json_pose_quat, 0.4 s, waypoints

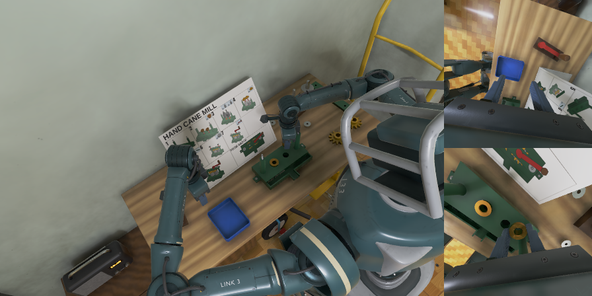R 460 -88 78, 0 -1 -100, 82 -57 0, 34. L 399 330 256, 0 0 -100, 100 3 0, 52. Base. Camera -23 404 1053, 53 -23 -82, -57 -81 -14
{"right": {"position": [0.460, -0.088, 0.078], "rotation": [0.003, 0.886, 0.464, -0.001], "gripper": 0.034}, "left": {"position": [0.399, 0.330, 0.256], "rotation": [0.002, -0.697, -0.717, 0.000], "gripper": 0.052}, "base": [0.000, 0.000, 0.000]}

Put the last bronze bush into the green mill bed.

{"right": {"position": [0.439, -0.071, 0.071], "rotation": [0.003, 0.880, 0.475, -0.001], "gripper": 0.000}}
